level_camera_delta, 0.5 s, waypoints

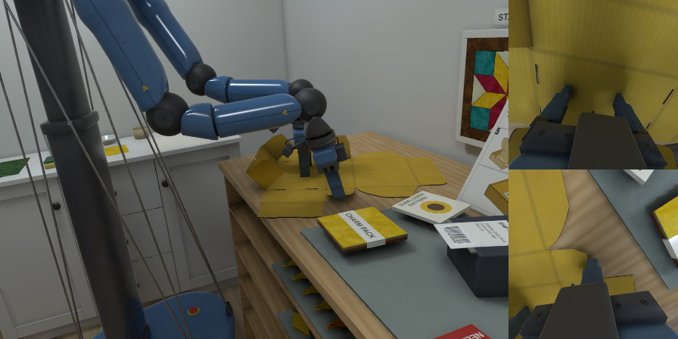R 162 389 874, 24 97 -3, -18 1 -98, 0. L 113 404 1111, 0 100 0, -19 0 -98, 80. Base. Camera 419, -4 33 94, 99 10 0

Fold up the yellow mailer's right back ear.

R510462537540490493500 L500512501500500500501 B500500500
